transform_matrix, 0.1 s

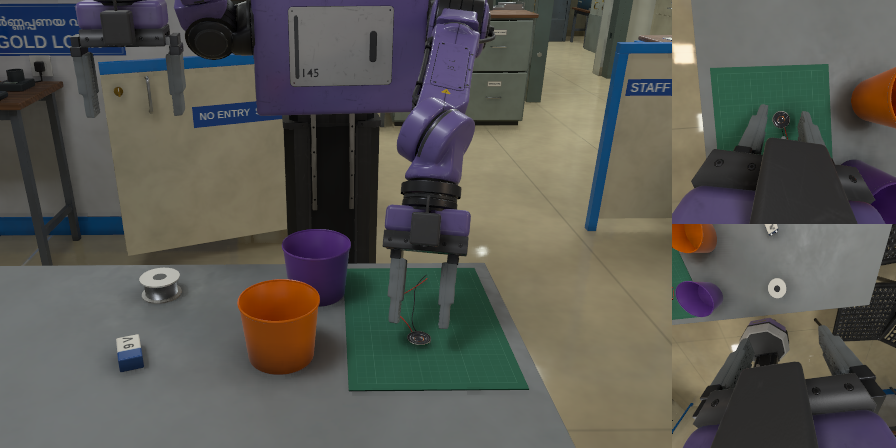R 565 -301 247, 0 0 -100, 0 -100 0, 94. L 751 27 39, 46 -15 -87, -31 -95 0, 45. Camera 1354 -125 428, -91 8 -41, 9 100 0
right matrix: 1.000 -0.001 0.000 0.565 -0.001 -1.000 0.000 -0.301 0.000 0.000 -1.000 0.247; gripper: 0.094
left matrix: 0.832 -0.306 0.462 0.751 -0.268 -0.952 -0.147 0.027 0.485 -0.001 -0.875 0.039; gripper: 0.045

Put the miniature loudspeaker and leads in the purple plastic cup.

right matrix: 1.000 -0.001 0.000 0.564 -0.001 -1.000 0.000 -0.301 0.000 0.000 -1.000 0.247
left matrix: 0.829 -0.303 0.470 0.752 -0.264 -0.953 -0.149 0.026 0.493 -0.001 -0.870 0.030
